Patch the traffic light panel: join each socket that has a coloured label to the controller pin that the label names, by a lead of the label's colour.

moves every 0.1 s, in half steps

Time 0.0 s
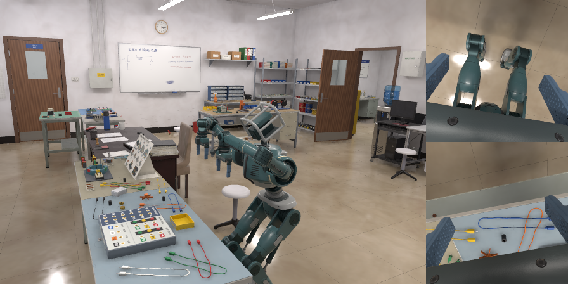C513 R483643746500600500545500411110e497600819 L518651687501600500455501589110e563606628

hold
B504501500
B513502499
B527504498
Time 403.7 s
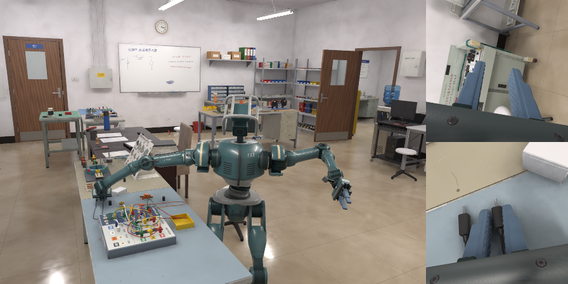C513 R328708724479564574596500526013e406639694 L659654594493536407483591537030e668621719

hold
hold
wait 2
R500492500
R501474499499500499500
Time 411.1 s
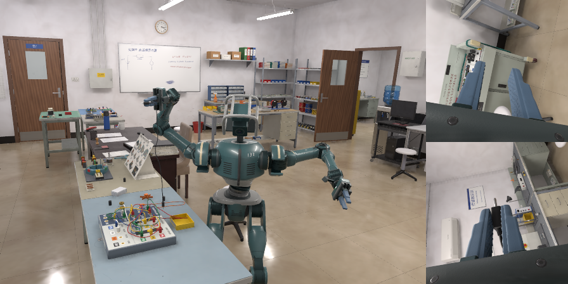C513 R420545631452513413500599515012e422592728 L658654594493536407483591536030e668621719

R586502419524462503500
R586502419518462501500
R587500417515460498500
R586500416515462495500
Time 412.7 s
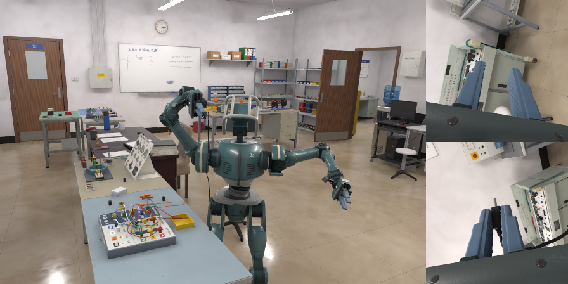C513 R491547564537531413497594533012e442567672 L658654594493536407483591536030e668621719

R522500482500496497500e500516462
R511500488500498497500e498514473
R507500493e498510485
R503498497
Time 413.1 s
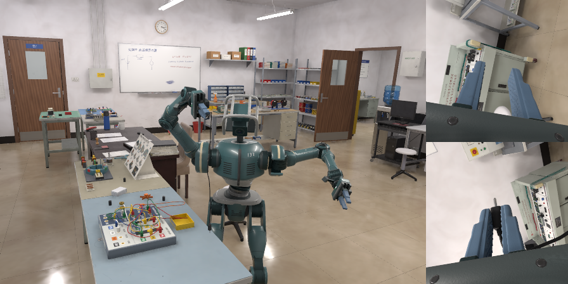C513 R494547562539531413498594533012e442570665 L658654594493536407483591536030e668621719

hold
hold
hold
hold
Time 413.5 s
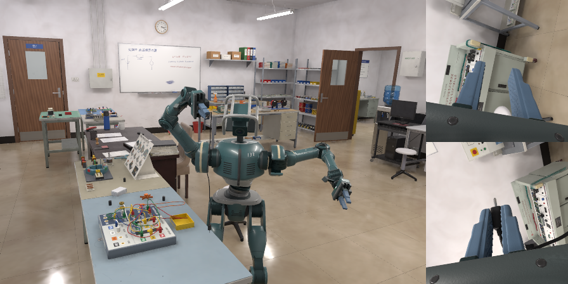C513 R494547562539531413498594533012e442570665 L658654594493536407483591536030e668621719

hold
hold
hold
R494516480500496500500
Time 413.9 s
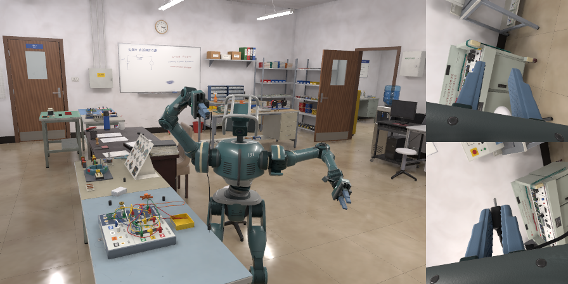C513 R494547562539531413498595532012e442570665 L658654594493536407483591536030e668621719

R487536461499492499500
R484576447496484496500
R483608448491480495500
R483628465483480498500e431584483
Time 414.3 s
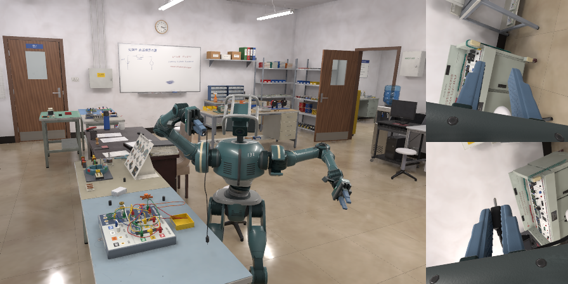C513 R491566551549526417496596528012e435579659 L658654594493536407483591537030e668621719

R485630484473484502500e428588498
R476620499464490518500e433576519
R462606508457496534500e445560530
R454582514456500547500
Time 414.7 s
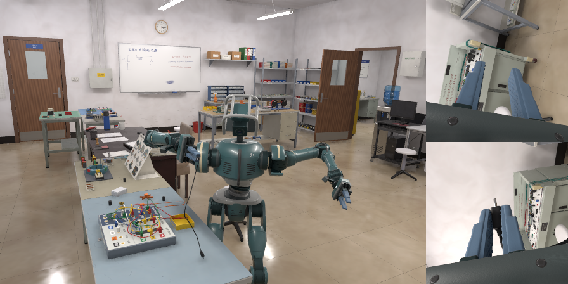C513 R484591551552512415478598500012e421595662 L658654594493536407483591536030e668621719

R450562516458504557500
R452540516467508559500e486492542
R459526514472510556500e487500532
R461522513474512558500e482520522
